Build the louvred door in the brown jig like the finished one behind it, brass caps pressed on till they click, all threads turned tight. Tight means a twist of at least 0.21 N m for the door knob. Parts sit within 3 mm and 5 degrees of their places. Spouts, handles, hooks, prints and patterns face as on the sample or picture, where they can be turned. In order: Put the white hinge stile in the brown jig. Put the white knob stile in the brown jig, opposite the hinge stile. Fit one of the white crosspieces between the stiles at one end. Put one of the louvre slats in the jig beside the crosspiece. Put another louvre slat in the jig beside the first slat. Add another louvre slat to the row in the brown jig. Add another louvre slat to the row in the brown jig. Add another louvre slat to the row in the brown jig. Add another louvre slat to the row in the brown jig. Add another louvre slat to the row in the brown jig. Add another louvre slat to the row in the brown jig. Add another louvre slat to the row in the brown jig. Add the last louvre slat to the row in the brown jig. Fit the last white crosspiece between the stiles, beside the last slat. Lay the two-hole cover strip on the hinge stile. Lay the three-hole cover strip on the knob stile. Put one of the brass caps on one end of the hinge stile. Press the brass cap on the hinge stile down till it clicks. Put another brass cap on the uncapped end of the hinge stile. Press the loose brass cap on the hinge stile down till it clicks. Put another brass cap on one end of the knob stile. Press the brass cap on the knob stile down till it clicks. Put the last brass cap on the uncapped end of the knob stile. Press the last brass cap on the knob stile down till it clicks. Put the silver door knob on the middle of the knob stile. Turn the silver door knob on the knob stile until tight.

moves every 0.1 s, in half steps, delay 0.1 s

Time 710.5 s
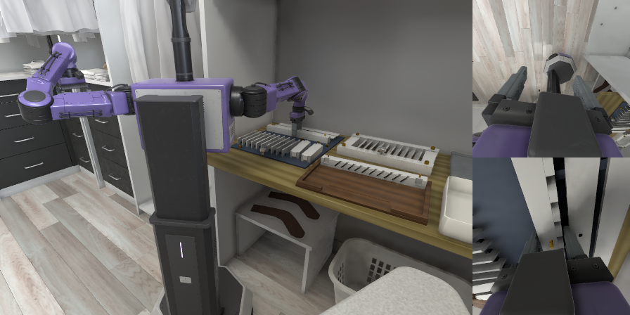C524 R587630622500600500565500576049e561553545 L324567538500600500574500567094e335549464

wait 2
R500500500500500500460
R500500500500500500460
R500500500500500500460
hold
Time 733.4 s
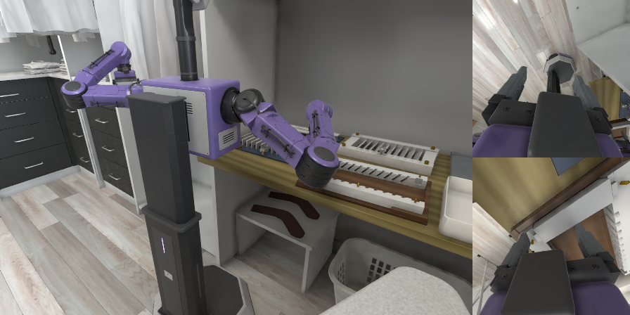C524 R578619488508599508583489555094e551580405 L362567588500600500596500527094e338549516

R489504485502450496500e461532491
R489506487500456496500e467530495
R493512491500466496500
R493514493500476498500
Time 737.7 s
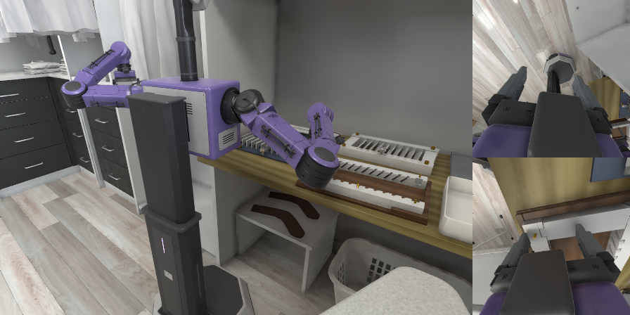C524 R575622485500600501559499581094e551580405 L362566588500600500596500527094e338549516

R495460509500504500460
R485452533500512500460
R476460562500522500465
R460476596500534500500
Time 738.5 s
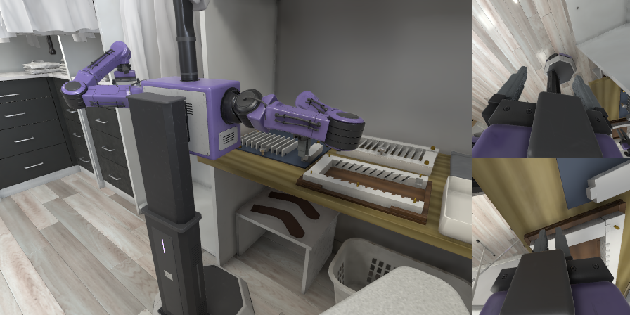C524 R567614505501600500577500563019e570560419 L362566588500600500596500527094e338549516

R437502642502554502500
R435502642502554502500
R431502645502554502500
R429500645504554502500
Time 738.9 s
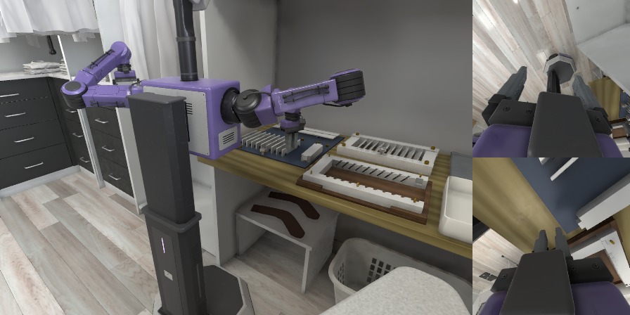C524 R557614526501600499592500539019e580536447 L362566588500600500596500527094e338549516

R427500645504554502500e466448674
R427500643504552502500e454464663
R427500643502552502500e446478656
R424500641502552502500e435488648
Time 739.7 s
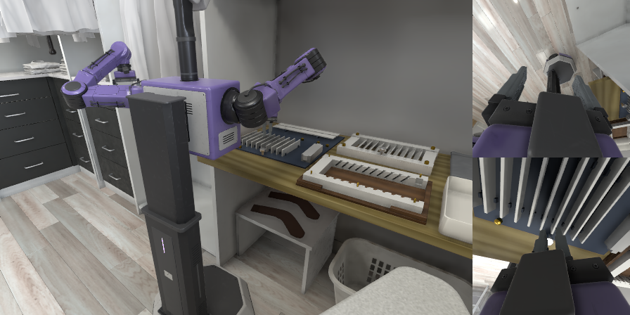C524 R535614570500600499598499483019e565523498 L362567588500600500596500527094e338549516

R422500638504554500500
R422500638502554500500
R424500635502552502500
R429506625502548502500
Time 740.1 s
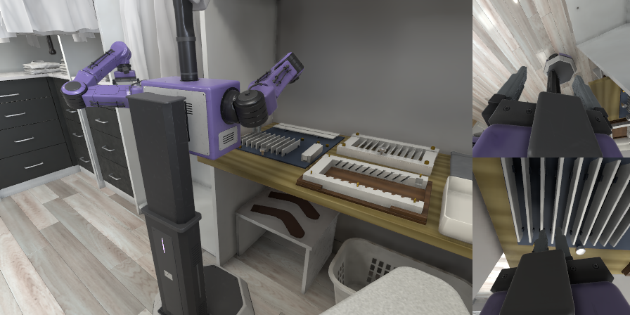C524 R524615591501600499589499455019e550528515 L362567588500600500596500527094e338549516

R437512606502542502500
R457524574504530500500
R476532542
R492528519
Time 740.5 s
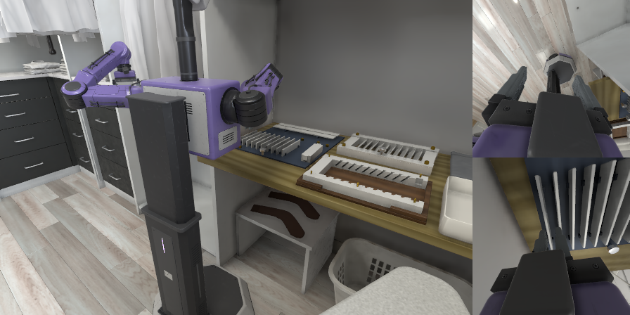C524 R514617607500600499578499437019e532538527 L361567588500600500596500527094e338549516

R499518508502502500500
hold
hold
hold
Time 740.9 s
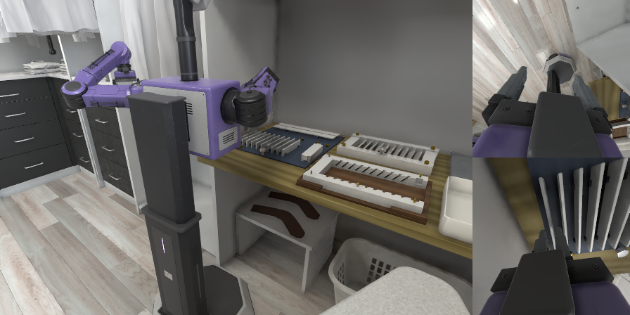C524 R514620608500600500577500436019e529541529 L362567588500600500596500527094e338549516

hold
hold
R502516500e504516502
R502534502
R500548502
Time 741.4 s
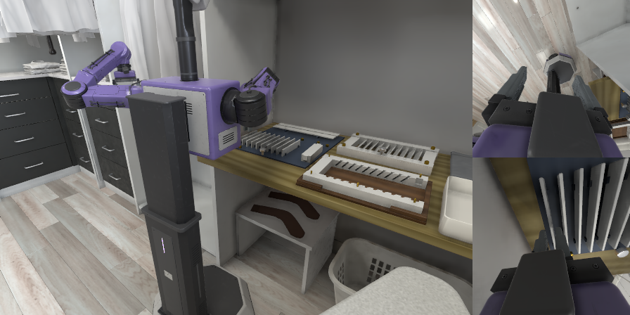C524 R514620608500600500577500436019e529542529 L361567588500600500596500527094e338549516

R500548502
R500534500
hold
hold
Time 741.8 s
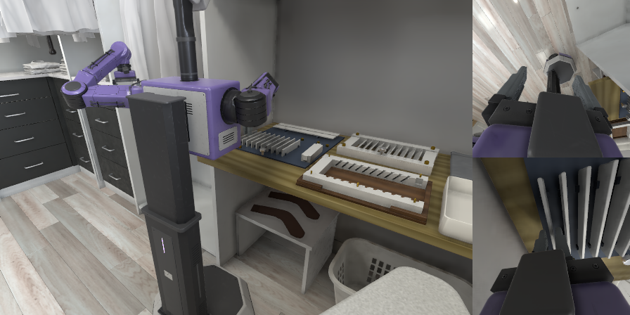C524 R514627609500600500577500436019e529547530 L362567588500600500596500527094e338549516

hold
hold
hold
hold
R500500500500500500481
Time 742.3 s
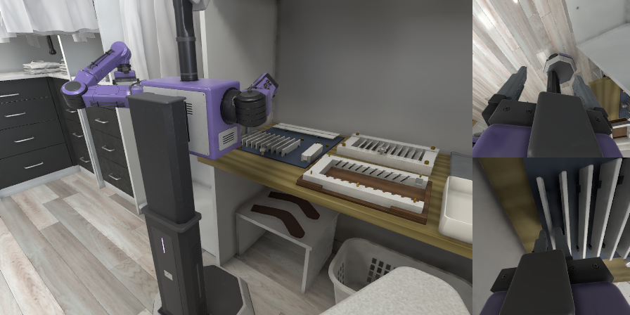C524 R514628608500600500577500436019e529547530 L361567588500600500596500527094e338549516

hold
hold
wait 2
R500498500
R500484500
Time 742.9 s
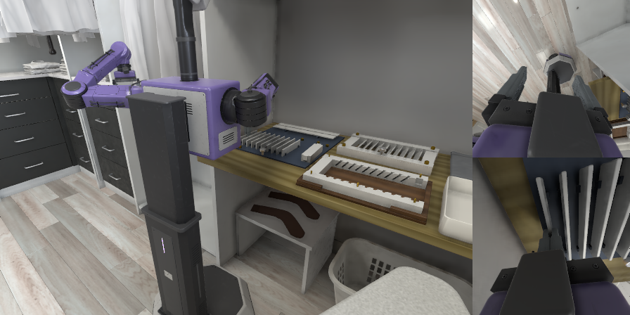C524 R514628608500600500577500436005e529547530 L361567588500600500596500527094e338549516

R502460500
R507434493
R516418480502500502500
R531424461505500506500e569422460
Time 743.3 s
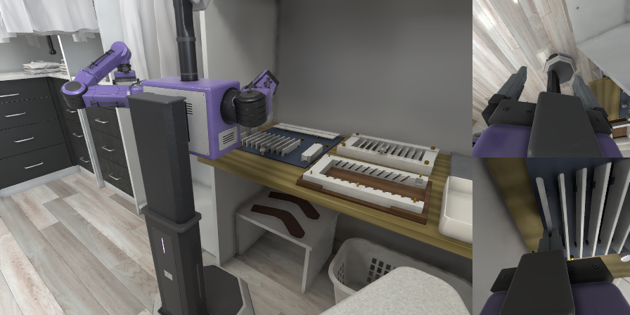C524 R514622608500600500577500436005e529544529 L361567588500600500596500527094e338549516

R551446437507500509500
R569470415509500511500
R581488398509500513500
R588496388511498513500e623450393
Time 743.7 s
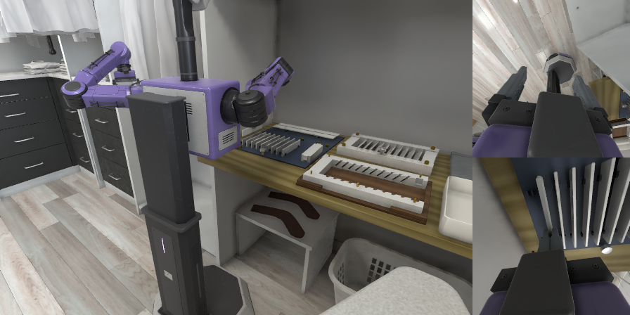C524 R522614599496600505577506436005e542532522 L361567588500600500596500527094e338549516

R590500383511498515500e620466381
R590502381511498515500e613480373
R590502381511498515500e602490366
R590504381511498515500e592502361
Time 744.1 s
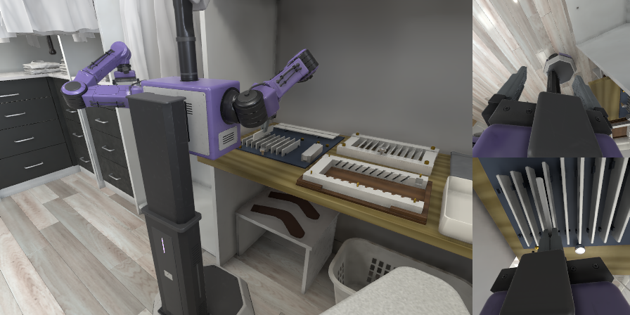C524 R536613582489599511576516437005e560525504 L361567588500600500596500527094e338549516

R590504381511498515500e583512352
R590504381511498515500e572524345
R590504379511498513500e560534340
R588504380511498513500e547546335
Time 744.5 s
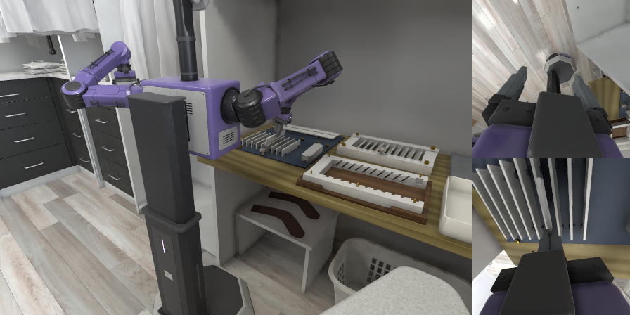C524 R552614561480596519575527440005e576526476 L362567588500600500596500527094e338549516

R587504378511498513500e533558332
R587504378511498515500
R587504378509500515500
R585504378509498515500
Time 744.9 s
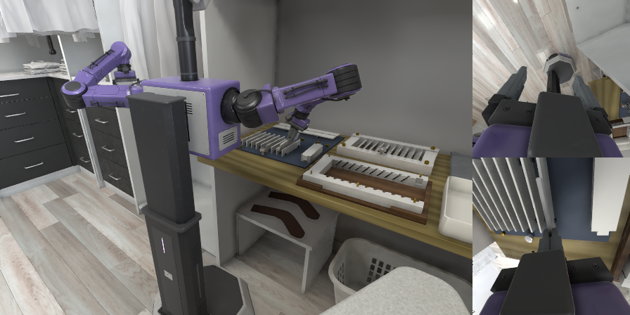C524 R563614545474594524574535442005e580533456 L362567588500600500596500527094e338549516

R583504378511498513500
R583506376511498513500
R581506376511498515500
R581506376511498515500
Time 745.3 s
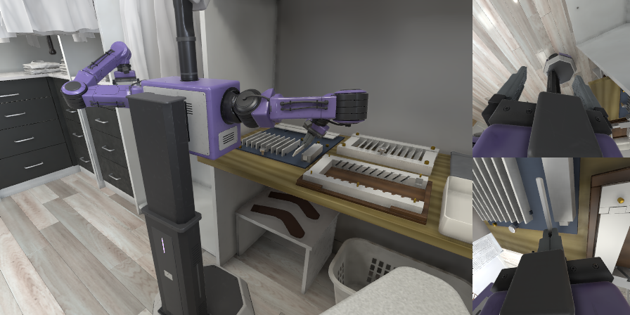C524 R576614527467590530571544445005e577547432 L362567588500600500596500527094e338549516

R583506374509498515500
R583506374509498513500
R583504374509498513500
R579506376511498513500
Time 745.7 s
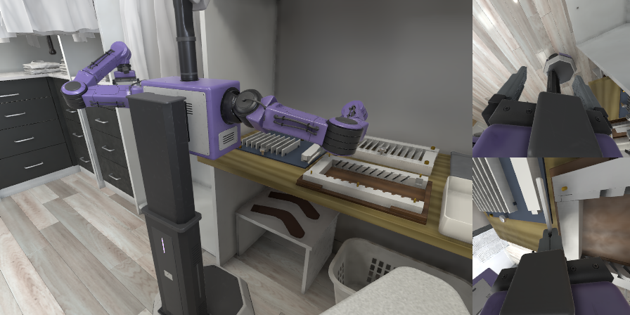C524 R589614508460585536568553449005e569563417 L362567588500600500596500527094e338549516

R576506381511498513500
R563514400509500511500
R546522428505500508500
R528524457
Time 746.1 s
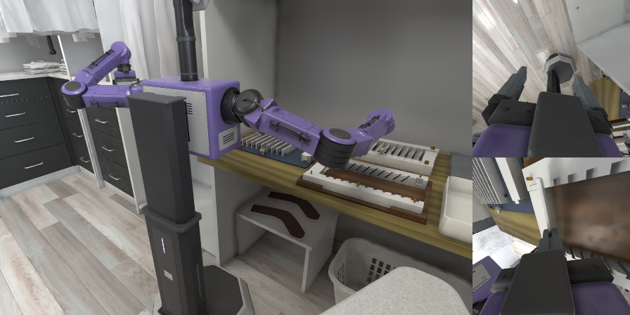C524 R600615491455579541564561453005e563570412 L362567588500600500596500527094e338549516

R514518479
hold
hold
hold
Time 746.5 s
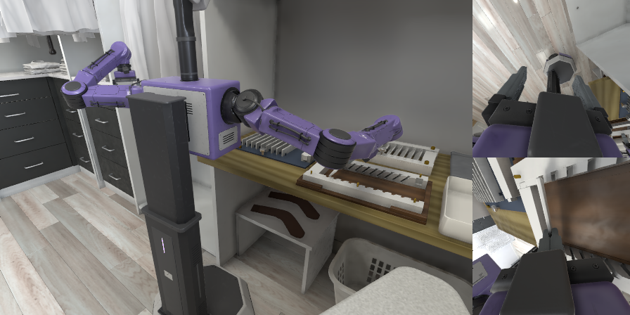C524 R603617487454579541564561453005e563570412 L362567588500600500596500527094e338549516

hold
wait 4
R505500506
R509500511500502502500
hold
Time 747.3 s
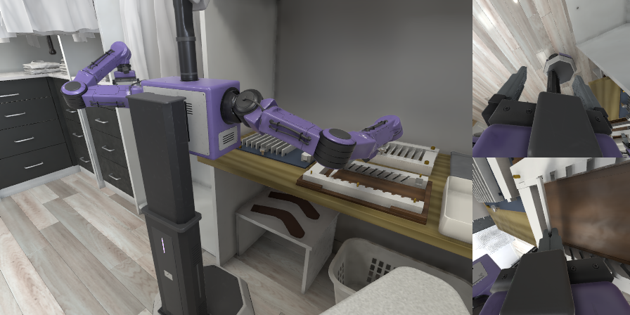C524 R603618487454579540564561453005e563570412 L362567588500600500596500527094e338549516

hold
hold
hold
R500498500
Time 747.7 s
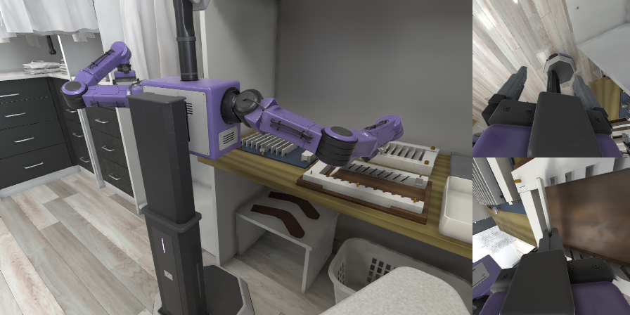C524 R604618488453578541563562453005e564569413 L362567588500600500596500527094e338549516

hold
hold
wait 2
R494506503
R491510507
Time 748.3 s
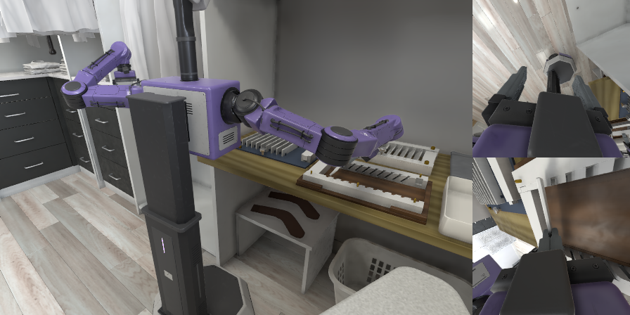C524 R604617488454578541563562453005e564569413 L362567588500600500596500527094e338549516

R488514505
R488512503
R488512501
R488514503498498502500
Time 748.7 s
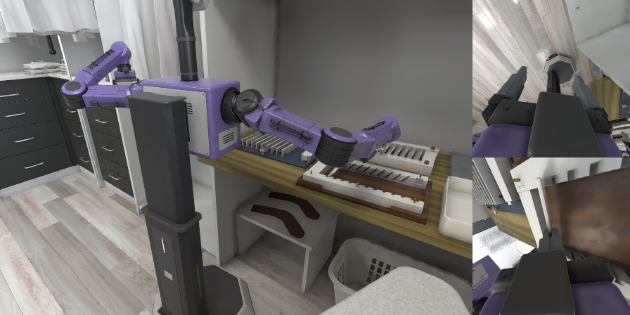C524 R602619489453578541563562453005e564569413 L362567588500600500596500527094e338549516

R487522509496496502500
R484530518494494503500
R480536520
R480536520
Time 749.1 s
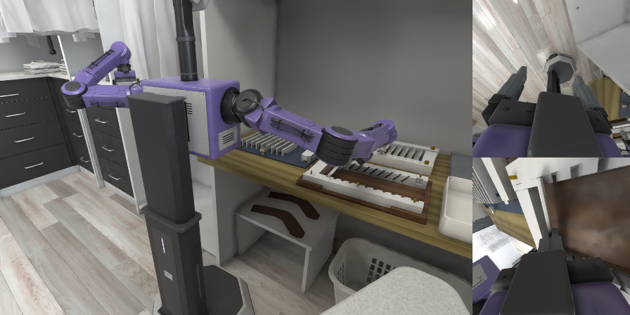C524 R600623491452579538563562453005e564569413 L361567588500600500596500527094e338549516

R481528516
R487520509
R492512505
hold
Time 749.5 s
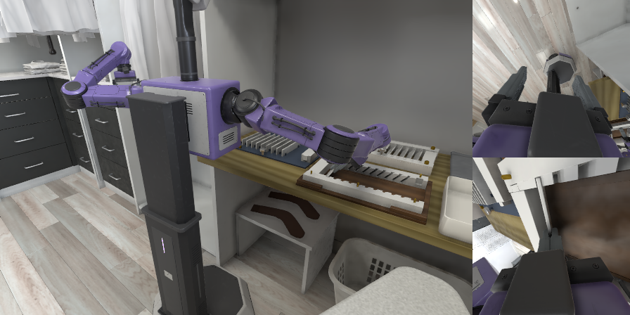C524 R597627493451579537563561453005e566568414 L362567588500600500596500527094e338549516

R498502502
hold
hold
R500498500500500502514
R504494498
